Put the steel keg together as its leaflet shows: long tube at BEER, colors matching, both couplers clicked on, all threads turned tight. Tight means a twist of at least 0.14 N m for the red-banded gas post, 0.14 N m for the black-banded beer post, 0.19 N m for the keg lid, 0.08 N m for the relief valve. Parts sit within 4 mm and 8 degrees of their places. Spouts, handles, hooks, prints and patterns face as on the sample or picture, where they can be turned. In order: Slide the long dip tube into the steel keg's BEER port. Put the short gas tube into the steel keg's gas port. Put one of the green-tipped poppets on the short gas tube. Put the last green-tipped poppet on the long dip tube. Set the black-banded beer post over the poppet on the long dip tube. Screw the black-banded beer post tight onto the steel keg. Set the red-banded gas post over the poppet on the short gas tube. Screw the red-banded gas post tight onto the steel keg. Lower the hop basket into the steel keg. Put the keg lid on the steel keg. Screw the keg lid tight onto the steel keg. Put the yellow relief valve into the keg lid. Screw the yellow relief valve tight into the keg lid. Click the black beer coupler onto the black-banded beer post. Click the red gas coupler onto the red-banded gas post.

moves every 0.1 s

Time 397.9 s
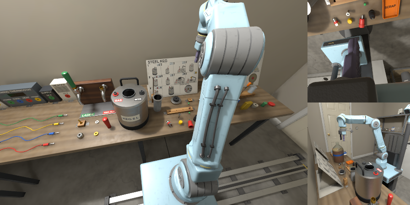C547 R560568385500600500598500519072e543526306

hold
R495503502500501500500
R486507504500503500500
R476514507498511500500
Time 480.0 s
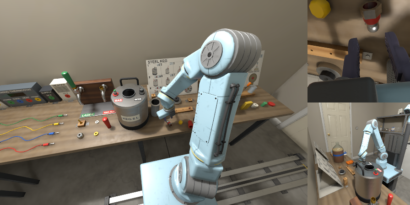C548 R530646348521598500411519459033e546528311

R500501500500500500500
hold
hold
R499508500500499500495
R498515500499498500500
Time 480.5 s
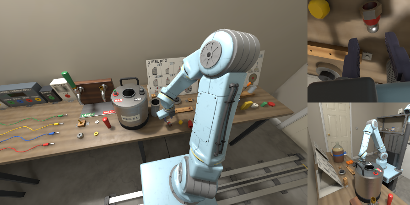C547 R530647349520598500411519459032e546529313

R498519500
R498518499500499500500
R499514499
R500510500500500500472
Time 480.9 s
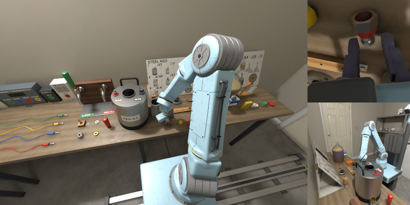C548 R529655348521598500412519457028e544532319

R500505500
R499502500
hold
hold
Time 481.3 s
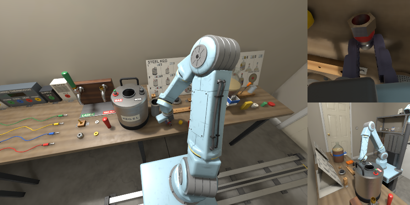C547 R529656348521598500412519457018e543533321

hold
Re504501502
Re512503504
Re517505506
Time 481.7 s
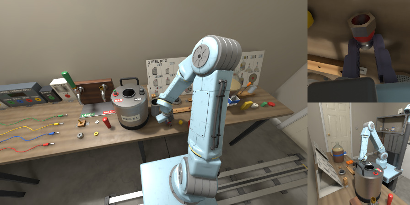C547 R529656348521598500412518457018e546534321

Re519506507
Re520507508
Re521508508
Re522509508
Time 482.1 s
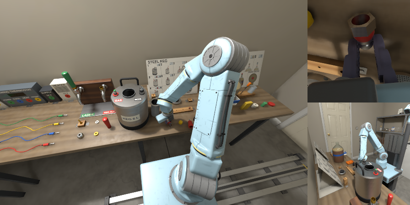C547 R529656348521598500412518457018e554537324

Re522510509
Re522512509
Re523513509
Re524515509
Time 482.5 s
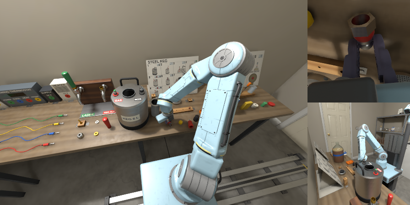C547 R529656348521598500412518457018e564541328

Re524517510
R499499500e522516508
R499491500e514505499
R500481500501500500500e506491487
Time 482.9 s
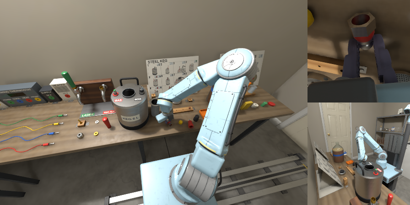C548 R529654348520598500412518457018e573546330

R499467500504503502500e505479472
R496456500507506504500e509475461
R493451500512511506500e506471451
R490451502517515509500
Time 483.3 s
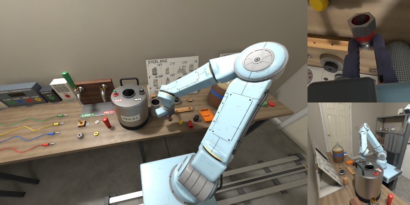C548 R527637348515598509407517468018e576536314

R488454501520516509500
R487458501521516508500
R484460501523516506500e476477447
R481462501524515505500e482485461
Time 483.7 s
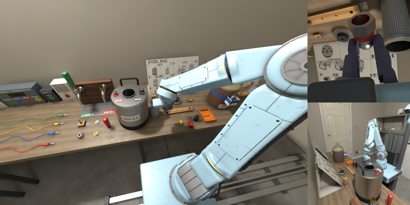C547 R522618349509592537401512496018e569523289

R478464501524514503500e483490473
R477464502525514501500
R475467501525514500500
R474470501525513498500
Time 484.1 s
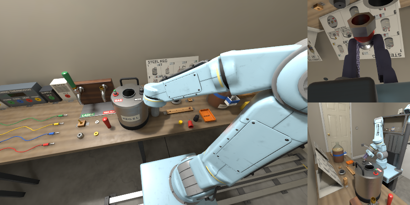C547 R512602349518574565402505521018e559519278

R474473501524513496500
R472475500524512495500
R471478500523511493500
R472480500522511492500e425508471
